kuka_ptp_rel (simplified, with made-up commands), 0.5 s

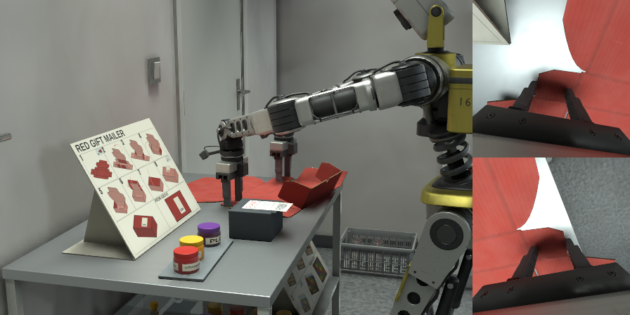R joints 79 21 -101 55 91 -71 34, 565 -168 841, 0 2 -100, 0 -100 -2, 56. L joints 74 23 -90 56 82 -76 35, 563 175 840, 0 -2 -100, 1 -100 2, 56. Torso joints 444. Base. Camera -384 1810 1355, 49 -85 -20, -87 -49 -2

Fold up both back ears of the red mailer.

R: PTP_REL {A1 3.47, A2 -8.55, A3 -4.95, A4 -2.94, A5 -5.93, A6 -8.71, A7 7.34}
R: GRIP(54.6)
L: PTP_REL {A1 3.74, A2 -8.53, A3 -5.11, A4 -3.73, A5 -6.15, A6 -8.90, A7 6.73}
L: GRIP(55.3)
